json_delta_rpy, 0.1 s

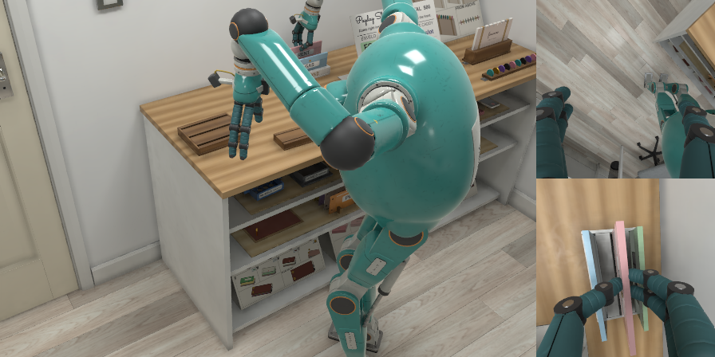R 413 -662 122, 23 -2 -97, 72 -67 19, 3, tips 0 -11 144, 12 9 145, -12 10 145. L 284 388 392, 0 1 -100, 1 -100 -1, 126, tips 0 75 145, 12 -74 147, -12 -74 147. Base. Camera -39 1378 1059, 21 -77 -60, -96 -28 2

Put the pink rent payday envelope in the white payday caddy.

{"right": {"position": {"x": -1.1, "y": 1.0, "z": -2.1}, "grip": 0.00}}
